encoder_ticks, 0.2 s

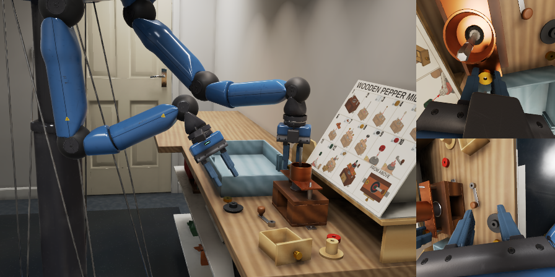R joints -22 -3 118 -16 -83 -101, 509 -106 117, 58 -5 -81, -71 -53 -47, 42. L joints -15 45 54 0 -99 -70, 663 56 126, 1 0 -100, -100 -8 -1, 25. Torso joints 774. Base. Camera 837 -1233 505, -31 92 -23, 94 33 2
1796,2016,3387,1871,1107,896,42,1873,2565,2663,2048,919,1250,25,774,0,0,2048

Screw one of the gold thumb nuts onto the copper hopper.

1797,2017,3387,1871,1107,896,42,1874,2566,2661,2049,921,937,0,774,0,0,2048
